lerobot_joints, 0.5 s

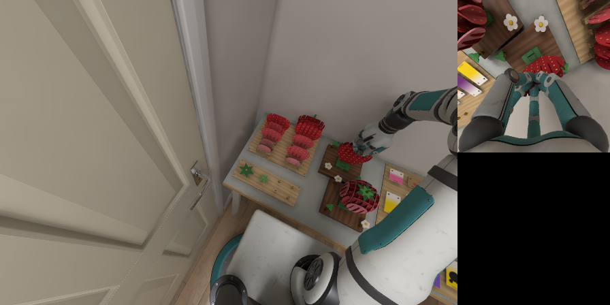R joints 6 32 99 2 49 -8, 608 -54 156, -1 2 -100, 100 2 -1, 10, tips 0 -12 145, 9 -2 148, 7 12 147, -7 12 147, -10 -3 146. Torso joints 710. Base. Camera 1 219 831, 44 24 -87, 48 -88 0
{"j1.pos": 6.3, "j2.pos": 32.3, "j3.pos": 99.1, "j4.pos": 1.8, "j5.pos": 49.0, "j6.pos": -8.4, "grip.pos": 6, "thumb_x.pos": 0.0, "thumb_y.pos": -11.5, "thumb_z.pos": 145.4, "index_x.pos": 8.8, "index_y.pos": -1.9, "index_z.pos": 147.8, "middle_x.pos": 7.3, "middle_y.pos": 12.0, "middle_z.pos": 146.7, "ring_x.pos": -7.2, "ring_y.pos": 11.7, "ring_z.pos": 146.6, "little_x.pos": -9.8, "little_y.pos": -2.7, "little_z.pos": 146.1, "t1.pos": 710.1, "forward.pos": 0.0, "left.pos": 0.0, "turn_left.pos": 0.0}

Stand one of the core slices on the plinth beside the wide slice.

{"j1.pos": 6.2, "j2.pos": 32.1, "j3.pos": 99.3, "j4.pos": 1.8, "j5.pos": 49.0, "j6.pos": -8.4, "grip.pos": 17, "thumb_x.pos": 0.0, "thumb_y.pos": -22.5, "thumb_z.pos": 146.4, "index_x.pos": 23.0, "index_y.pos": -5.2, "index_z.pos": 147.0, "middle_x.pos": 12.9, "middle_y.pos": 16.7, "middle_z.pos": 146.4, "ring_x.pos": -12.3, "ring_y.pos": 17.2, "ring_z.pos": 146.0, "little_x.pos": -20.7, "little_y.pos": -5.5, "little_z.pos": 146.5, "t1.pos": 710.1, "forward.pos": 0.0, "left.pos": 0.0, "turn_left.pos": 0.0}
